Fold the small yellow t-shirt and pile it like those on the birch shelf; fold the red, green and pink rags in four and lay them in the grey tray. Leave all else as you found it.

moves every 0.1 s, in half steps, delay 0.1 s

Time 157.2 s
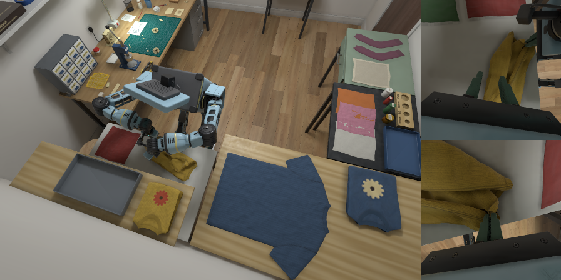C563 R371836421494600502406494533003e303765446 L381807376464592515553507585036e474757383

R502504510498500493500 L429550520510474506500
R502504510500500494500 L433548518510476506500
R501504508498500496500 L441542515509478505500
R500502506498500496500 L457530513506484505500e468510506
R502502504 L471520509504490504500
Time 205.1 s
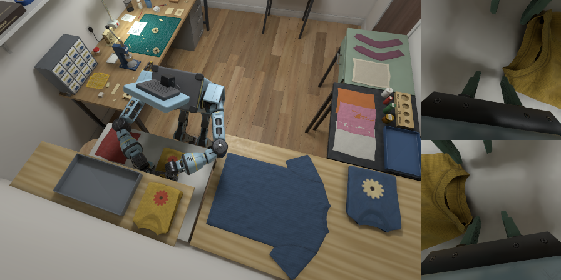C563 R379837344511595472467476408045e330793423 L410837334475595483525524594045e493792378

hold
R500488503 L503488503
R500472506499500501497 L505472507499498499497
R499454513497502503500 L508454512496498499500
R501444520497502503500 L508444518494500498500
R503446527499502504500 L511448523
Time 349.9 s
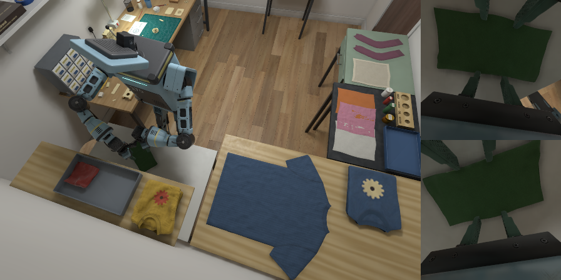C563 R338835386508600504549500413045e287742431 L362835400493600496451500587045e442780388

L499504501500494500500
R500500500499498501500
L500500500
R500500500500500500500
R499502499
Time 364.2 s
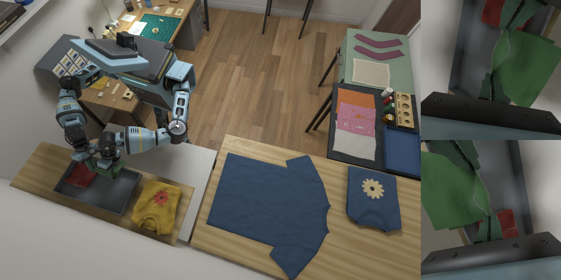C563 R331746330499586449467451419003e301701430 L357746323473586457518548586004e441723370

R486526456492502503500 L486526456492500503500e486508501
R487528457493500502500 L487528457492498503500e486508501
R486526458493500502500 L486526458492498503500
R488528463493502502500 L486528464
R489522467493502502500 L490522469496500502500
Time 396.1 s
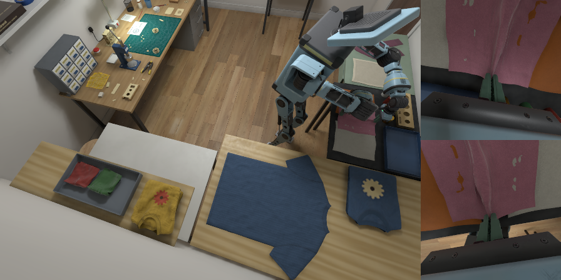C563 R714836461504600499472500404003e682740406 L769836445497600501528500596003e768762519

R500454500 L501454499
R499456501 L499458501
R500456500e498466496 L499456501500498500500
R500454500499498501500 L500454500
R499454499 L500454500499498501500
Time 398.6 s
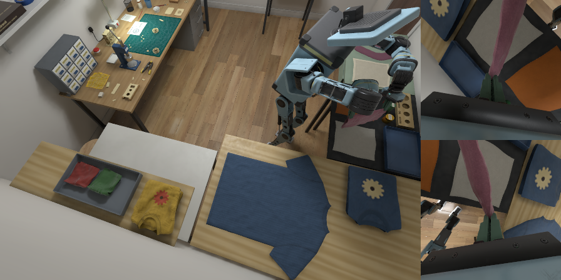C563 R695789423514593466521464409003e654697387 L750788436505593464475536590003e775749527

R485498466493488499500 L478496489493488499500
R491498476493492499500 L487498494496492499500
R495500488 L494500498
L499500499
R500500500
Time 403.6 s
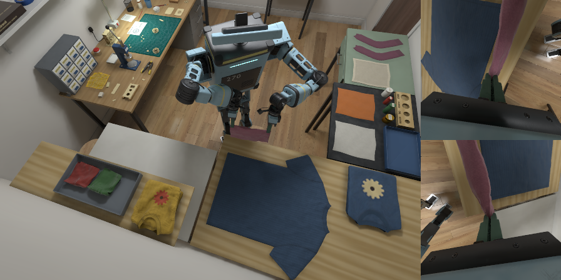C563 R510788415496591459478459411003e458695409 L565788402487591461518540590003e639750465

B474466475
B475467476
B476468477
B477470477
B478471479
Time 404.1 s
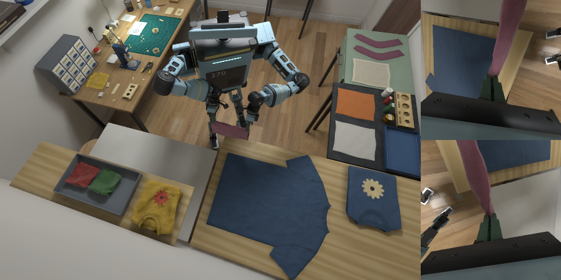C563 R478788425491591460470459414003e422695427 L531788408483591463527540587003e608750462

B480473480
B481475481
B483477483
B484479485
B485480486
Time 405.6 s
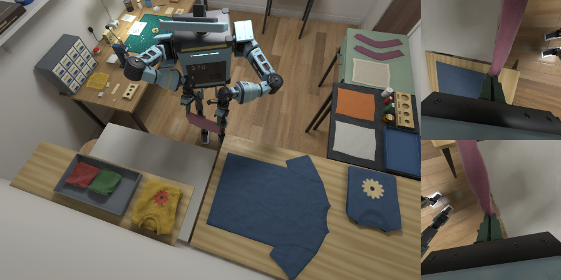C563 R441788442486591461459459418003e386695450 L492788418479591465537541583003e575750462

B524488477
B534483469
B542478461
B548474454
B553471449
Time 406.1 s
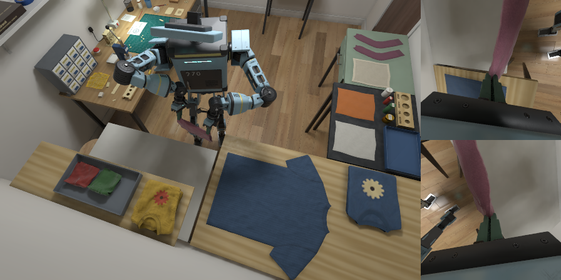C563 R424788429482591463451459423003e373695444 L473788399475591468546541579003e563750439

B557469446
B558468444
B559468444
B557469445
B554470448
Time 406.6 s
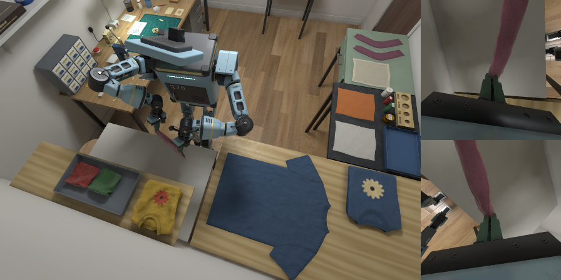C563 R388788409475591467436459435003e342695435 L429788370469591474561540568003e526750392

B549473453
B543477459
B536481465
B528486473
B518491483
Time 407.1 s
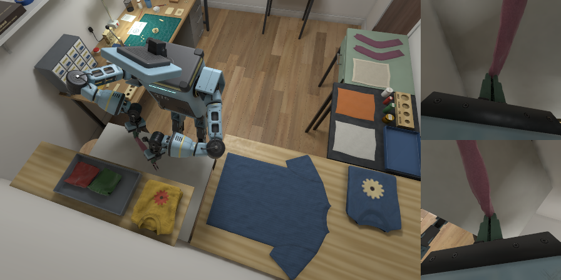C563 R356788399470591472426460446003e311695432 L390788354465591479572540557003e484750356

B508496492
hold
hold
hold
hold
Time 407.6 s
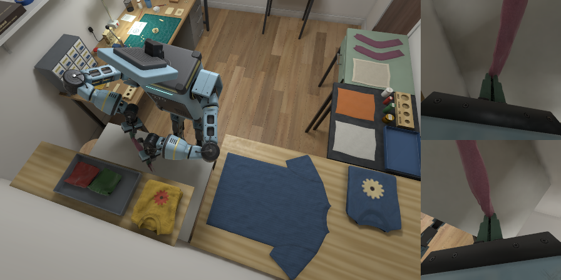C563 R354788399470591472425459447003e309695433 L387788354465591479572541556003e481750353

hold
hold
hold
hold
hold
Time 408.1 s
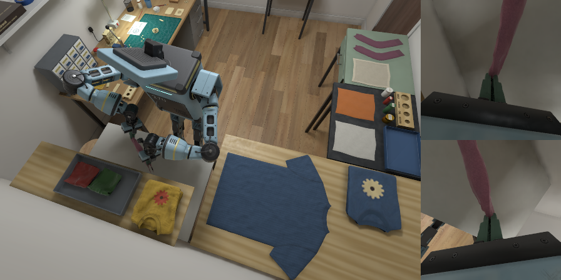C563 R353788399470591472425459447003e309695433 L387788353465591479572541556003e481750353

hold
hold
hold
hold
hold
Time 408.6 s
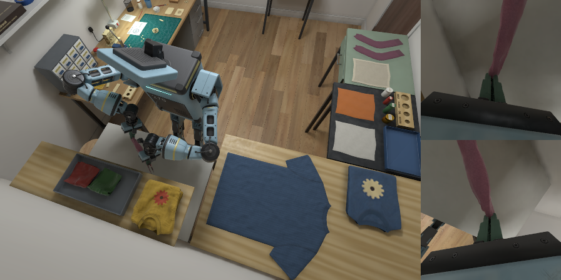C563 R353788399470591472425459447003e309695433 L387788353465591480572540556003e481750353

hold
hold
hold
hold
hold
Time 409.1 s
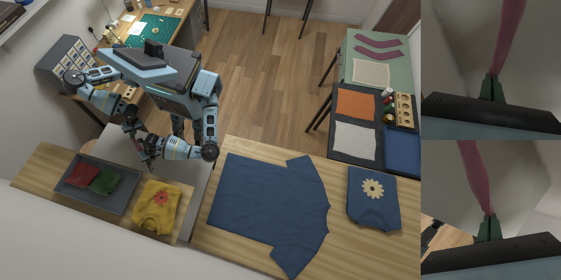C563 R353788399470591472425459447003e309695433 L387788353465591480572540556003e481750353

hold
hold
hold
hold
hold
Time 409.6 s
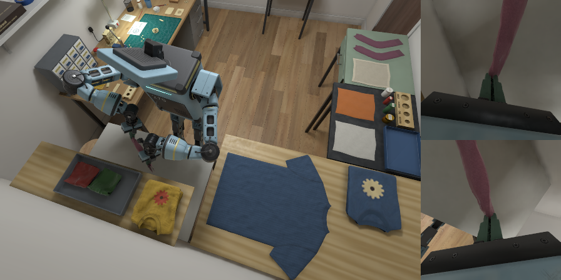C563 R353788399470591472425459447003e309695433 L387788353465591480572540556003e481750353

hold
R501508501499500501500 L500508500499500501500
R503518503497502503500 L500518500497502503500
R504530504495504506500 L499530499496502507500
R503536503493504507500 L497536497495504509500
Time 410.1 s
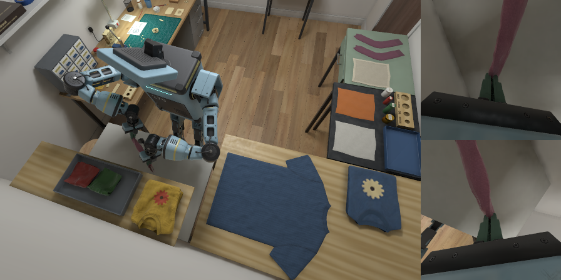C563 R354790399468590471426457449003e310696431 L387790353463590479572542555003e482751354

R504540501494504510500 L497540497494504510500
R503542500494506510500 L496542496492504512500
R501542496494506510500 L494542492494504510500
R499542489494506510500 L492540485494504510500
R497540479493506507500e518546473 L488540474494504510500
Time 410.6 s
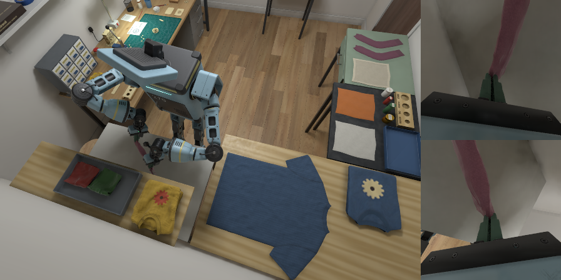C563 R354801399458585468428448455003e317705421 L385801352454585475570552549003e487758356

R496538475493506507500e506556481 L487540467495504509500
R494536476495504509500e507554483 L485534468495504509500
R499536483496504507500e509554484 L492534479495504509500
R511532496e506556490 L505532494
R522528509499502501500e512550489 L519530509499502501500
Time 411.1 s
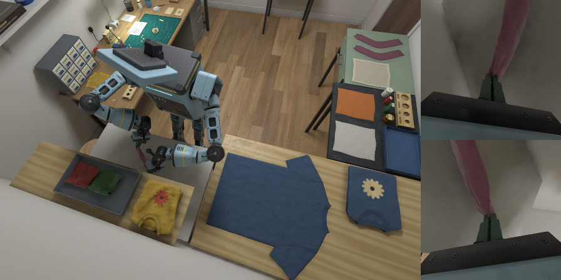C563 R354812393451580466430440461003e320722414 L383812345447580473567560544003e489765359

R531528516499500501500 L529528518
R537530522 L537532522
R537530522 L535528520
R532530521 L534530519
R529530518 L532532518499500501500
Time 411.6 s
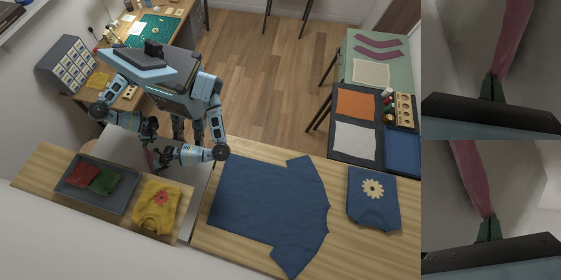C563 R362820398450580465430440462003e326731411 L391819349446580473567560543003e496768362

R529530518499500501500 L531530519
R531532519 L531532519
R534532519 L531530519
R532530518 L532530518500500503500
R531528519 L532530518
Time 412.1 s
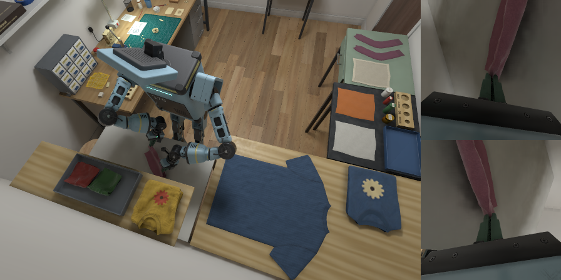C563 R371828403450579465430439462003e335741408 L399828355445579472567561543003e504771366

R531530519e539532495 L531530519
R532530521 L531528519
R534528519 L532530518
R532528518 L532530518
R529526518 L529526518
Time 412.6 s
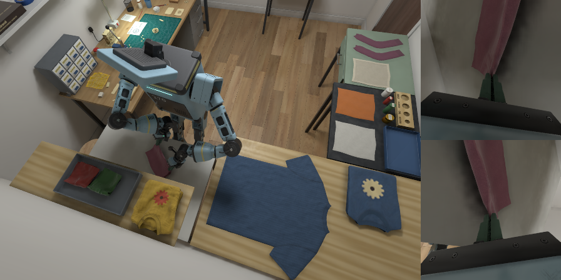C563 R380837409450579465431439462003e346753407 L409837360445579472566562543003e514774373

R525522517 L525522517
R519516512 L519516512
R513510506 L513510506
R507504504 L506506502
R501502501
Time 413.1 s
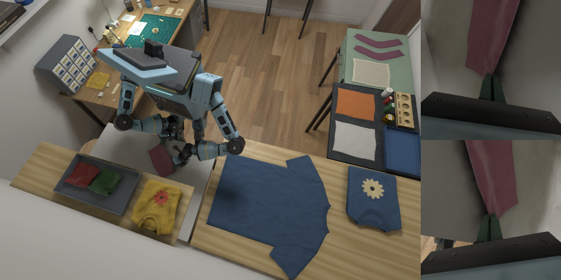C563 R385840411450579465431439462003e351757408 L413840363445579472566562543003e517775375

L500500500
hold
hold
R500496500500500500521 L500496500500500500521
R500492500 L500494500
L500494500
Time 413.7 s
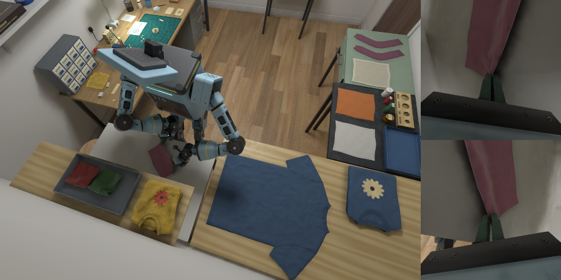C563 R385840411450579465430439462014e351757408 L413840363445579472566562543009e517775375

hold
hold
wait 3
R504494504 L504496501
R512488508 L509490502501500499500
R516482509501500499500 L513482503501500496500
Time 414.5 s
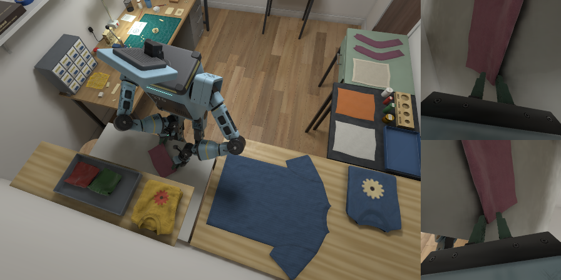C563 R386838412450579465430439462024e351757407 L414839363445579472566561543024e518773375

R515478510503500497503 L514478505502500494503
R512476508502500494500 L515476508502500494503
R510476504502498494500 L512476511504498496503
R504476498505490491500e487470494 L509476514505492494500
R497478492506482490503 L508476512509484492500e490494491
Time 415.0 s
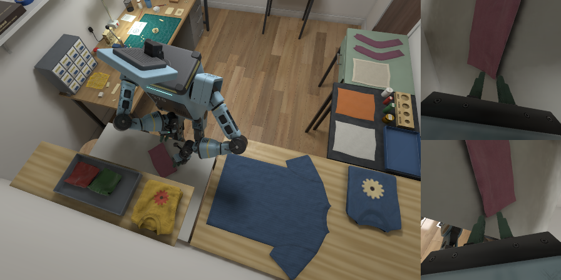C563 R389833414454582466429443459027e351755407 L418833365449582474568557546027e520770374

R485480484511476488500 L504478514512478489500e481498488
R477480475512472487500 L503480518513474488504e475506489
R471478469510470485500 L501480520513472488500
R469482465508470485504 L504482520513472488500
R469486462508470485500 L503484518513472488500
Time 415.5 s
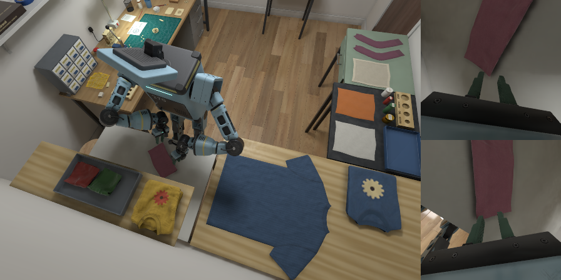C563 R383827407475590465436457436034e333738408 L419826370465590474559543568031e514771371

R472490462510470485500 L503490518513472488503
R478494462511470488500 L498496517514472491500
R482498463511468491500e456470525 L495500517514472493500
R486502464511466494500e459488525 L493502517514470496500
R486504461512466495503e462498525 L488502519513468498503
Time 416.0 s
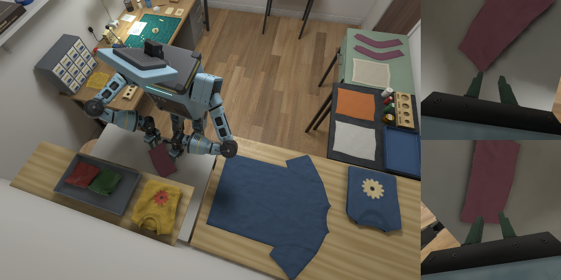C563 R378825398492595469452470418034e321729414 L419825375477595478543531585034e507775370

R486504458512466495500e469500523 L484504518513468498500
R486504458512464495504e474500520 L481504518513468498500
R488504463510464495500e480504517 L478504518513468498500
R489506464510464495504e485508511 L477504520513468498500
R489506467512464495500e495502503 L477506520513468498500
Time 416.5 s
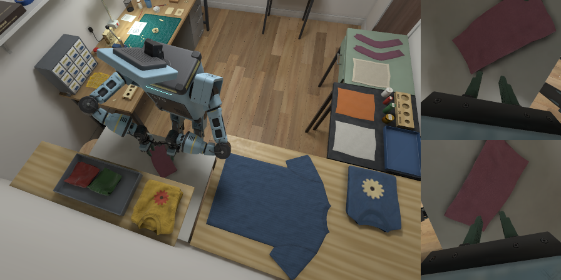C563 R374827386506598481484482403040e312729420 L413826380485598484512518598037e496783372

R492506469512466495500 L477506517513468498503
R495502472510466495500 L478504513511470499500
R497504479508466497500 L478506513511470499504
R499508483508468499500 L481508513508472499500
R500512484506470502503 L481510510508472499500
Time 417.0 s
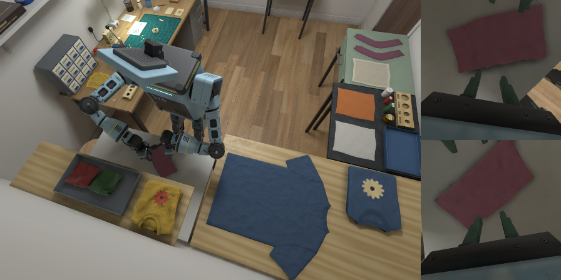C563 R373828380513599493511491401040e313729419 L408828384489599490486508599042e489788375

R503512484504472504500 L482512508506474500500
R506514484504472504500 L482514508506474500500
R510516485504472504500e529512483 L482516508506474500500
R512518487503472503500 L481518507506474500503
R512516489503476503500 L482516505506476500500
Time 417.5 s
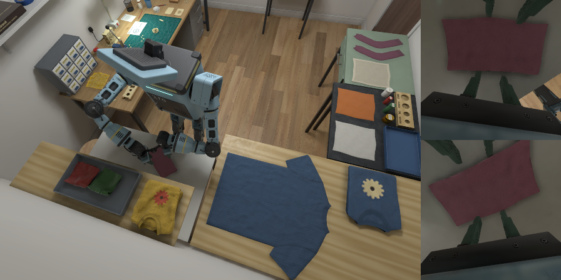C563 R374831376510599501537497407043e319733415 L403832386492599493462503593042e483792380

R514518493503478503503 L483516507506480500500
R511512496502484504500 L489512504503486500500
R508508499500490503500 L493508502501490501500
R504504498500494500500
hold
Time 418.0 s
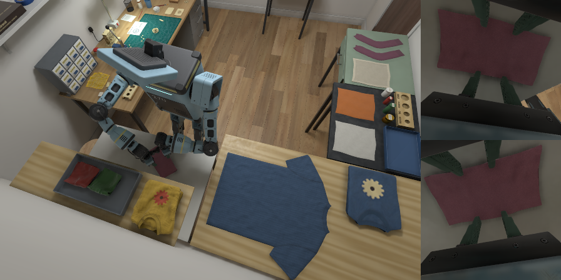C563 R377835374508600504551500414046e325737412 L400835387492600496449500586045e479795383

hold
hold
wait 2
R497510500499502501500 L499510499
R496522499 L497522497501500499500
R497534500500500503500 L497536497501500496500
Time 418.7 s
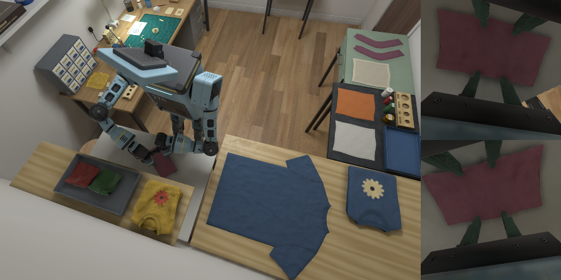C563 R377837374507600504551500414046e325738412 L399837387493600496449500586045e479795384

R497540500500500503500 L497542497
R499534501 L499536499
R500524500 L500524500
hold
R500506500500500500497
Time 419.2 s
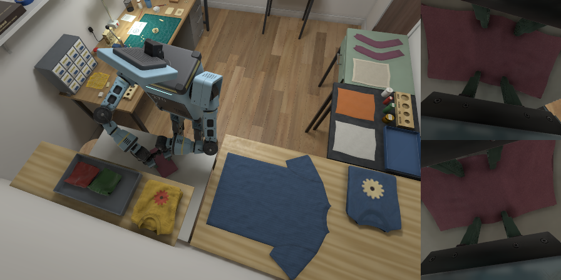C563 R377844374506600504551500414046e327743412 L399844387494600496449501586045e479796385

hold
R499506501
L500504500
hold
hold
R499506501500500500497 L500504500501502501494
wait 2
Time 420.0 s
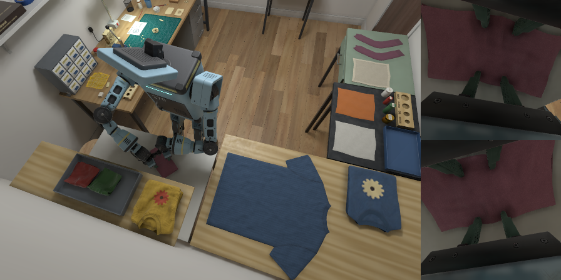C563 R377844374506600503551500414042e327743412 L399844387494600496449501586039e479797385

R499506501500500500497
hold
hold
R499506501500500500496 L500504500501498499494
hold
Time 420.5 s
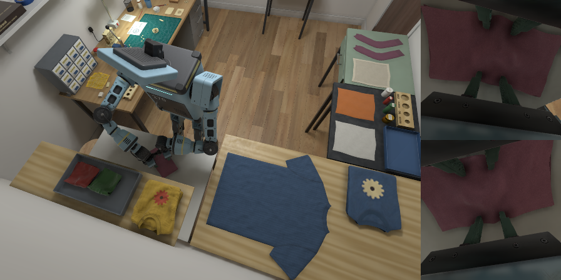C563 R377844374506600503551500414033e327743412 L399844387494600496450501586037e479797385

L500504500501500501500
hold
R500506500501500501494 L500504500501500501494
hold
hold
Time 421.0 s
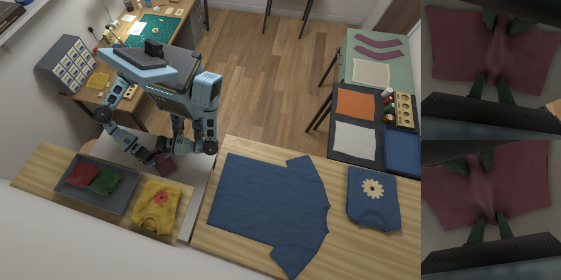C563 R377844374506600503551500414028e327743412 L399844386494600496449500586028e479797385

R499506501
R499506501501500499494 L500504500500500500494
hold
hold
hold
R499506501500500500494 L499504501501500501494
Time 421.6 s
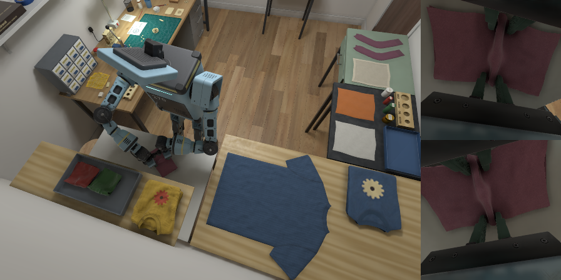C563 R377844374506600504551500414022e327743412 L399844386494600496449501586022e479797385

hold
hold
hold
R499506501500500500494 L501504501501500499494
hold
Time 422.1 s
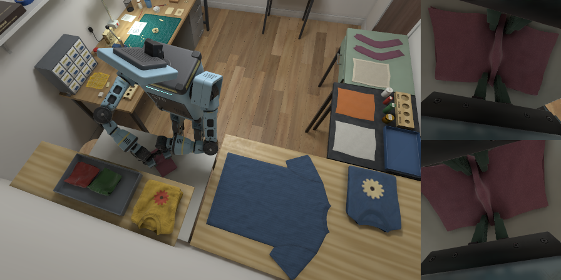C563 R377844374506600503551500414011e327743412 L399844387494600496449500586012e479797385

hold
hold
R499506501501500501494 L500504500500500500494
R499506501501500501494 L500504500500500500494
R499506501500502500495
R499506501500502500495
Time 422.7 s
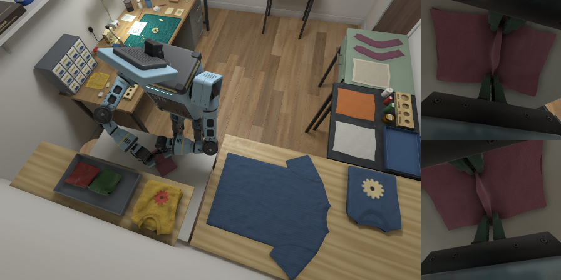C563 R377844374506600503551500414010e327743412 L399844387494600496450500586005e479797385

R499506501500500500495
L503506500500500500490
hold
hold
hold
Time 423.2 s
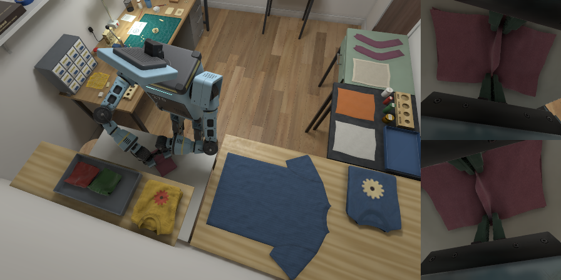C563 R377844374506600503551499414009e327743412 L399844387494600496450500586003e479797385

hold
R499490501 L501490499
R500472500 L501472499e496490486
R500448497500502500500 L500446500
R500430500501504499500 L501428501500502500500
R499416501503506497500 L500416500500506503500
R497410503503506497500e477442511 L501410499500508503500e489458453
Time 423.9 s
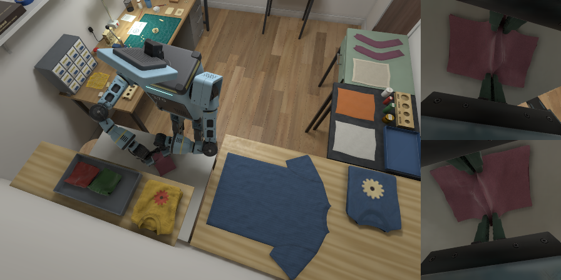C563 R377832374507600503549499413009e322734413 L399832386493600496451500587003e477793381

R497408503503510497500e477440514 L503408497497510503500e488430428
R497406500501514496500e474442517 L504408493496514502500e489412421
R494406498500520494500e472444523 L505408486496520502500e491400423
R493406496497528495500e471444527 L504408477494526500500e494390428
R491406495495530493500e474446530 L502408470494528500500e499384438
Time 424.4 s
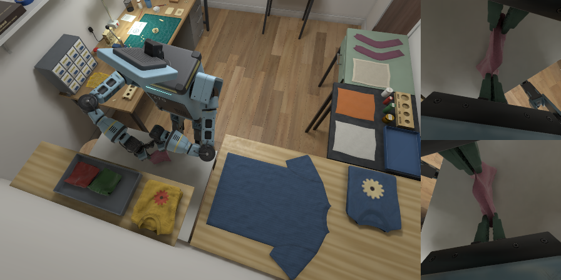C563 R376806374511599502537497407009e315718418 L399806384489599493463503593003e475769361

R490406494495530493500e475446531 L501406466494528500500e501386450
R491406492494530495500e481446531 L498406466493528499500e501398463
R491406492493530499500e488446529 L497408468493526499500e497414476
R491404489493530499500e493444529 L494408465492526501500e500408482
R491406486493528499500e497446527 L492408464490526499500e503414487
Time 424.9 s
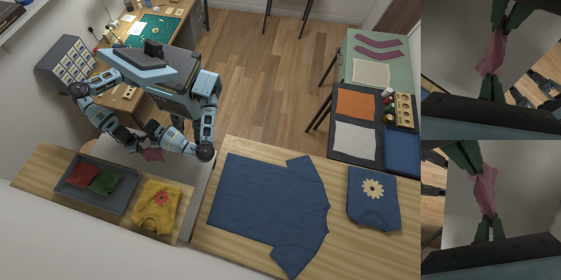C563 R374783373515599493512491401009e311706425 L399783376487599490485508599003e475747353

R491410486493528499500 L492408461490526499500e501432493
R490410484492528501500 L490408460492526501500e504430496
R490412478490526502500 L490412457492524501500e507422498
R490410472490526502500 L488410450489522501500e504432501
R488414468490526502500 L484414446487520502500e499450504
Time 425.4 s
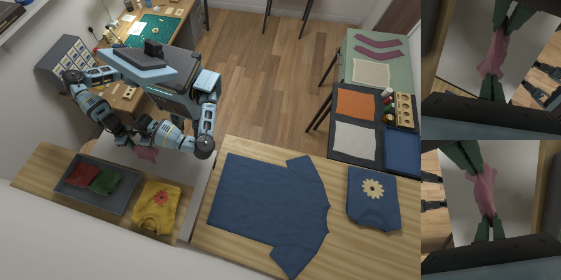C563 R372758369512598481486483402009e311692432 L397758366484598485509517598003e476725351

R486424461490522502500 L482424444489520504500e496462504
R484436454489516504500 L482436442489514504500
R484454454490512502500 L482454444489508504500
R486468461493508502500 L486468456490504502500
R490480472495504503500 L490480469494504500500
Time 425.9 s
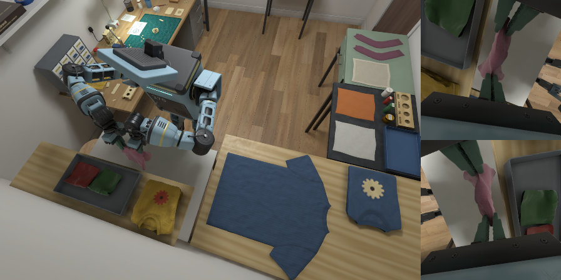C563 R368738357505595470469473409009e316684433 L392738350479595478523527593003e474714352

R495492485 L495492485497502500500
hold
L500500500
hold
hold
